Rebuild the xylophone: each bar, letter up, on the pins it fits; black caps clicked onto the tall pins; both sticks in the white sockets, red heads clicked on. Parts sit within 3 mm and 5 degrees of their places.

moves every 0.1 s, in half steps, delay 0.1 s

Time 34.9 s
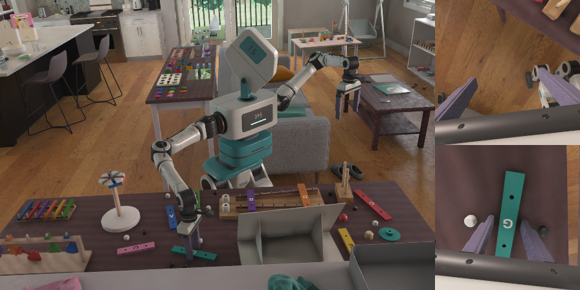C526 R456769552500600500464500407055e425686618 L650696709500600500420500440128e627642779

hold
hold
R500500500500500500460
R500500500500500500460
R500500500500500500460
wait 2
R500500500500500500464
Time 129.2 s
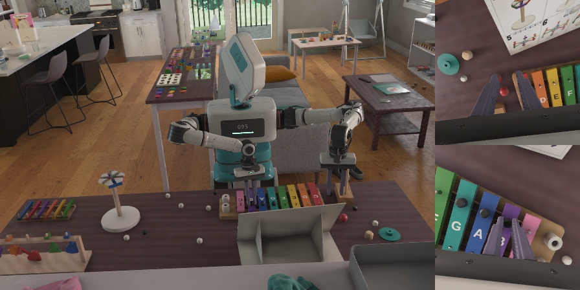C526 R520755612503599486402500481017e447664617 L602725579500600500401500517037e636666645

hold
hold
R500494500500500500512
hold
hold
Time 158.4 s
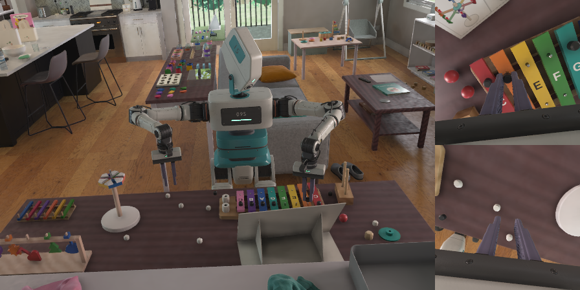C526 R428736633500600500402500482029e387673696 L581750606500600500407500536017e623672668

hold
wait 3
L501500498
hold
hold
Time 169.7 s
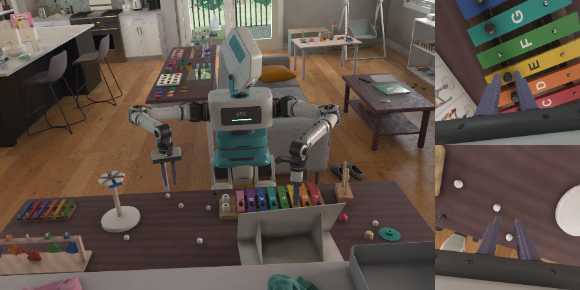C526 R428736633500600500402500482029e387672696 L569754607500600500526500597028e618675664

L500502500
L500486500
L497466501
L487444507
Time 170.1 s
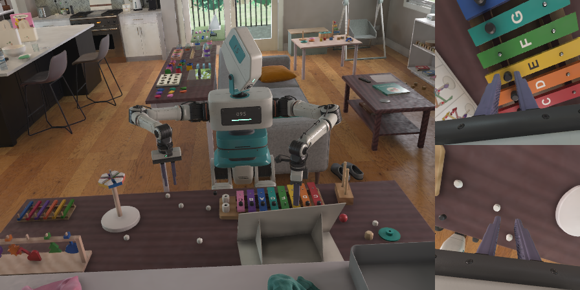C526 R428736633500600500402500482029e387673696 L569752607500600500526500597028e618675664

L471432516501500503512e492466502
L445444532503500504500e487470500
L422466544503500504500e479478493
L412486550e472484489
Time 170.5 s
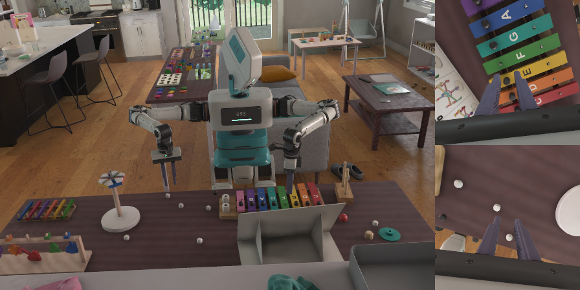C526 R428736633500600500402500482029e387672696 L560740612498600501526500597028e616669664

L409498551501500503500e466492484
L409508551502500505500e464496483
L409512551e458496482
L409510551503500504500e451496481
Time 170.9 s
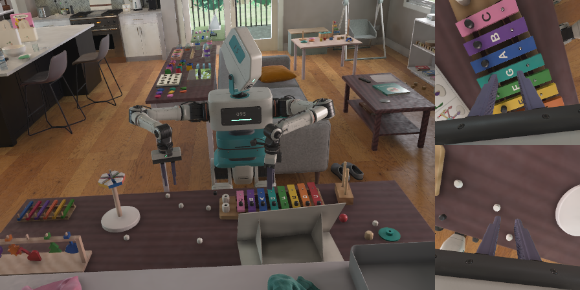C526 R428736633500600500402500482029e387673696 L540740624496600501526500597040e609666661

L407510550502500505500e449496482
L407512550
L410512549501500503500
L410510549503500504500
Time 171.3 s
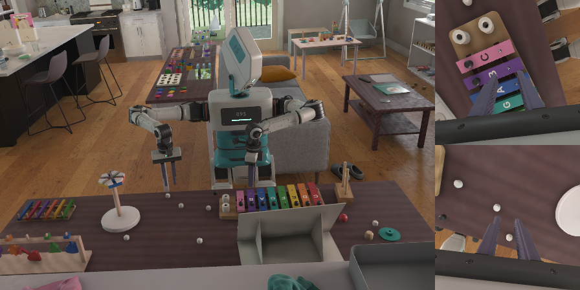C526 R428736633500600500402500482029e387673696 L519742635493600502526500597040e597665657

L409510551502500505500e433500489
L409512551e429496494
L412514550500500504500e428502495
L410518549502500505500e427512497
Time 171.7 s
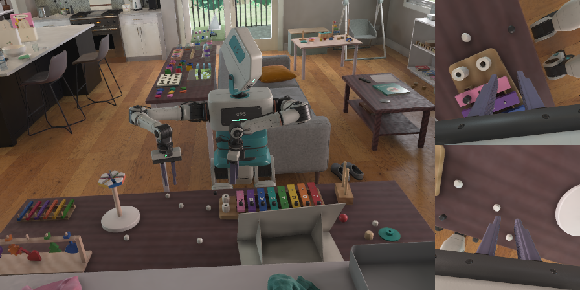C526 R428736633500600500402500482029e387673696 L499745646491600502526500597040e581665654

L414528547502500505500e425516501
L424542541
L438550535500500504500
L464548521
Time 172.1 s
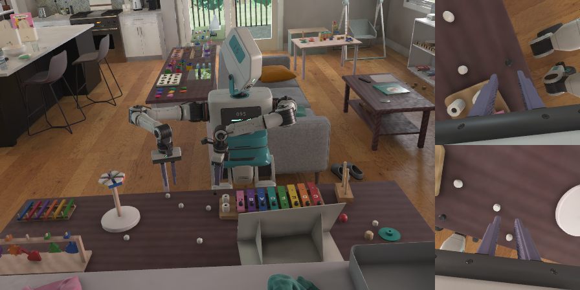C526 R428736633500600500402500482029e387673696 L481752656489599503526500597040e564669654

L485536508
L496520503501500503500
hold
hold
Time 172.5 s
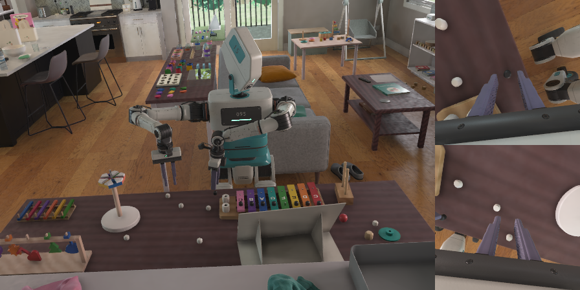C526 R428736633500600500402500482029e387673696 L477759658487599504526500597040e559674654

hold
L500510500
L501522498
L499534497
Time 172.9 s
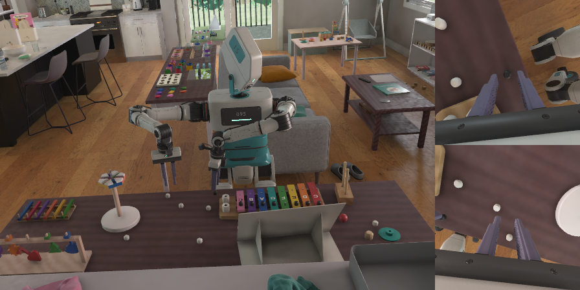C526 R428736633500600500402500482029e387673696 L477760658487599504526500597040e559674654

L498538499e491516500
L500534500e493508501
L500524500e496508500
Le498510499
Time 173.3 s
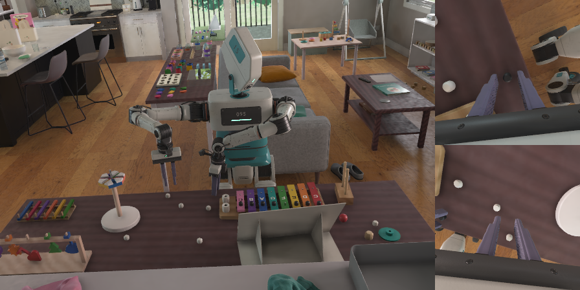C526 R428736633500600500402500482029e387673696 L477768658487599504526500597040e558677654

hold
L501500498
hold
L500500500500500500460
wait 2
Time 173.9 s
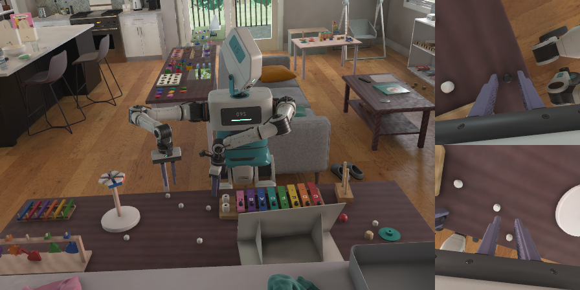C526 R428736633500600500402500482029e387673696 L477769658487599504526500597040e558679654

hold
hold
hold
L500498500
L500484500
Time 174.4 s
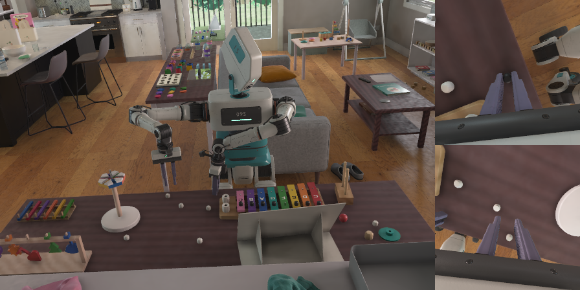C526 R428736633500600500402500482029e387673696 L477769658487599504526500597017e558679654

L503466499
L513440493
L526424485e534456500
L547426471e553458499
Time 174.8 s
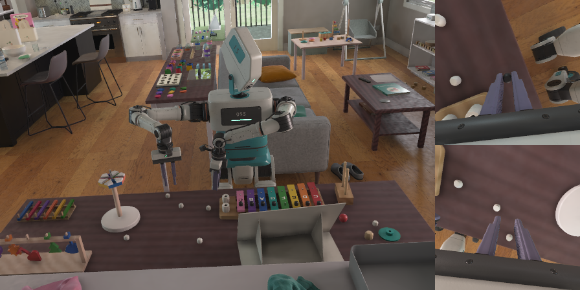C526 R428736633500600500402500482029e387673696 L479758657486599503526500597017e560675654

L566440458e569468498
L578458451
L585470448
L588480445
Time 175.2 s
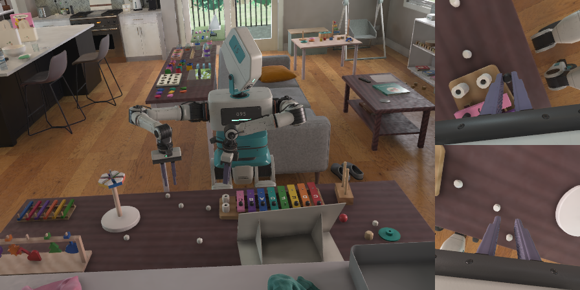C526 R428736633500600500402500482029e387673696 L494746647486599504526500597017e575668654

L589486443e575498508
L589490443e570498513
L588490445e565500514
L588488445
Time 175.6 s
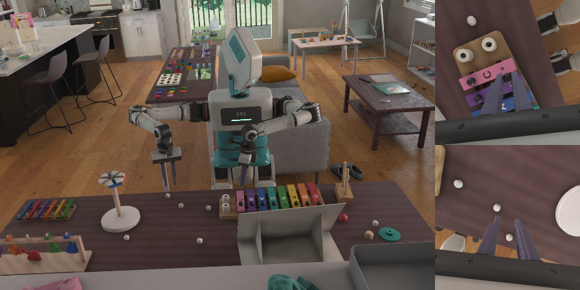C526 R428736633500600500402500482029e387673696 L514743635486599504526500597017e593667655

L589488443
L589490443
L588492443e543506516
L589496443e537506515
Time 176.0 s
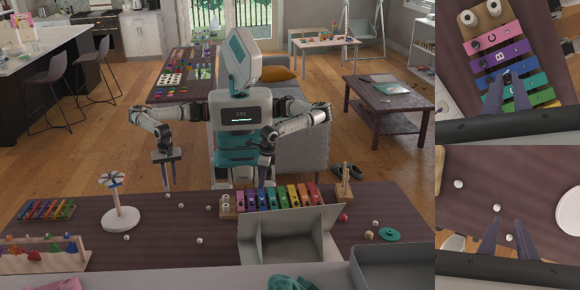C526 R428736633500600500402500482029e387673696 L534741622486599504526500597017e606669659

L588504445e533506515
L579522449
L567536459
L543542475
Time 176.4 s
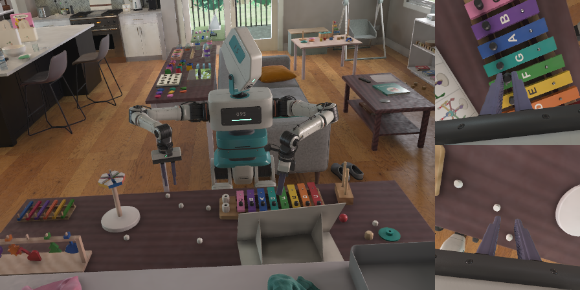C526 R428736633500600500402500482029e387673696 L553744611486599504526499597017e614672662

L517536489
L503520495
hold
hold
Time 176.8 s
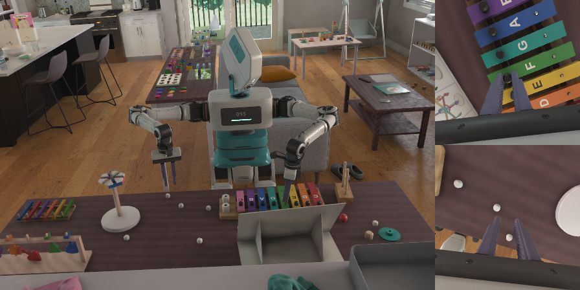C526 R428736633500600500402500482029e387673696 L557750608487599504526500597017e615676662

hold
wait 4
L499508502
L499518502
L500524500
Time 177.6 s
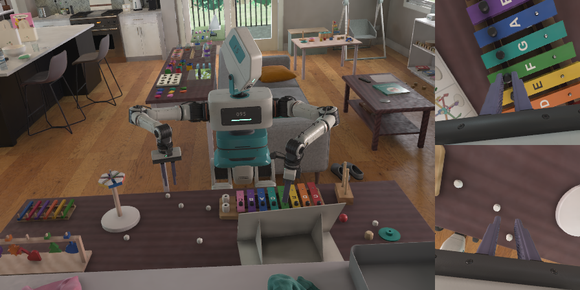C526 R428736633500600500402500482029e387673696 L557751609487599504526500597017e615676662

L500524500
L499526502
L498524499
L497528501
